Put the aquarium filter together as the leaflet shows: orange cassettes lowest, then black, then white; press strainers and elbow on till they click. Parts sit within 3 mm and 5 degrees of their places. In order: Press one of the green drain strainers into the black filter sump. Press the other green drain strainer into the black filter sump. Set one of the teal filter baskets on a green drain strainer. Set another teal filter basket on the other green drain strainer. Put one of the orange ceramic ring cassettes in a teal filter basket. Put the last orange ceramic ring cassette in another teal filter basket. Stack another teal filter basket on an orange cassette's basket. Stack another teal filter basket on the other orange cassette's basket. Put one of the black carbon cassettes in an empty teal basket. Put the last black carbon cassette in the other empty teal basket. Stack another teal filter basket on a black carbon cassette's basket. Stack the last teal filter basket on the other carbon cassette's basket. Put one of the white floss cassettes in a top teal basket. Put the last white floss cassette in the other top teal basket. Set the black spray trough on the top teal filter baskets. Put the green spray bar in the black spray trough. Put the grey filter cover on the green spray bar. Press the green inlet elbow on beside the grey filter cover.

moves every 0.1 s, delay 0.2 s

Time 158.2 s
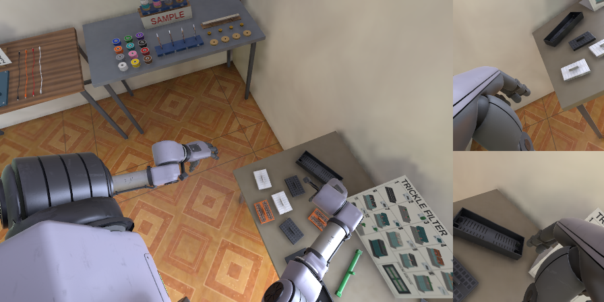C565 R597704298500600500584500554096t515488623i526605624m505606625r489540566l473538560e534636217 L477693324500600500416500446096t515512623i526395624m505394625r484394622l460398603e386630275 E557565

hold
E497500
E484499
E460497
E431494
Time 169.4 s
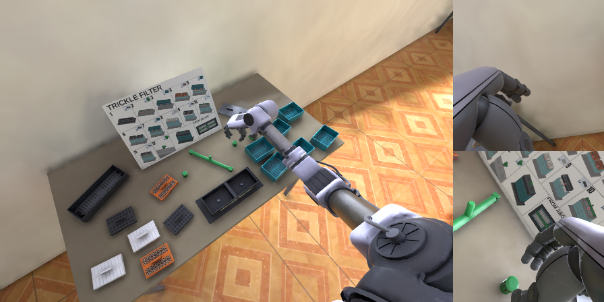C557 R510685386500600501409500542036t515521624i523573625m505572625r489540566l473538560e571637306 L368627218465593505583534455096t515512623i526395624m505394625r484394622l460398603e443645158 E454557

hold
R500508500t500502500i500498500m500498500
R500517500t500503500i500499500m500499500r500500499
R499520499t500509498i500496499m500496499r500500498l500500498
R500518500t500501500i500499500m500499500r500500499l500499500 L500500500
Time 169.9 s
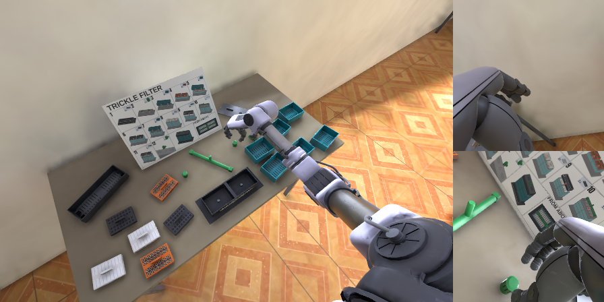C557 R510686386500600501409500541035t515522624i523572625m505572625r489540566l473538560e570637306 L368628218465593505583534455096t515512623i526395624m505394625r484394622l460398603e443645158 E454557

R500514500t500498500r500500501
R500509500499500500500r500500501l500500501
R500504500
hold
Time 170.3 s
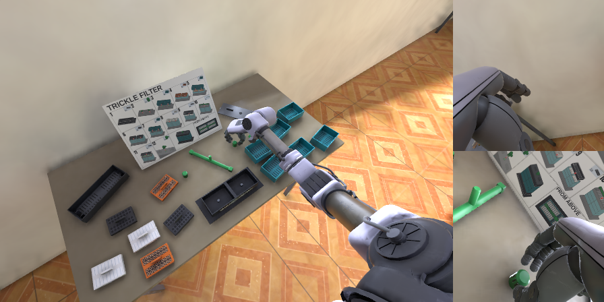C557 R510693385500600500409500541030t515525624i523570625m505570625r489540565l473537559e568638305 L368628218465593505583534455096t515512623i526395624m505394625r484394622l460398603e443645158 E454557

hold
hold
Rt500503500i500497500m500497500
Rt500504500i500496500m500496500
Ri500496500m500496500
